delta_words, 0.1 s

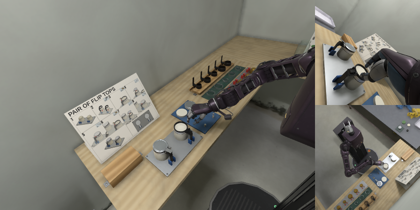R 95 586 529, -44 90 -2, -90 -44 -1, 9, tips 13 24 105, 13 55 106, 5 36 63, -8 34 55, -18 33 50. Base. Camera 1512, -8 65 75, 99 12 0

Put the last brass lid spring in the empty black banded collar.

R right 12 down 1 away 17 tipaway 7 ccw 5 tipright 1 close 1t500500500i500500500m500500500r500500500l500500500 B500500500
